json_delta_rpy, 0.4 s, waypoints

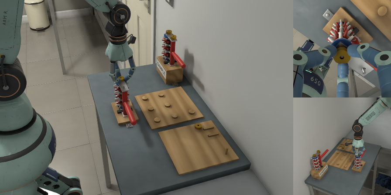R 346 69 155, 0 0 -100, 22 -97 0, 20, tips 0 -18 147, 16 8 147, -15 10 146. Base. Camera 172 -846 771, 23 76 -61, 96 -29 0

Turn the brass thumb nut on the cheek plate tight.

{"arm": {"position": {"x": -0.2, "y": -0.6, "z": 0.4}, "rotation": {"roll": 0.3, "pitch": 0.4, "yaw": -51.3}, "grip": 0.04, "thumb": {"thumb_x": 0.0, "thumb_y": 7.1, "thumb_z": -3.0}, "index": {"index_x": -9.3, "index_y": -3.0, "index_z": -3.9}, "middle": {"middle_x": 4.6, "middle_y": -7.4, "middle_z": -2.8}}, "base": {"forward": -0.1, "left": 0.1, "turn_left": 0.0}}
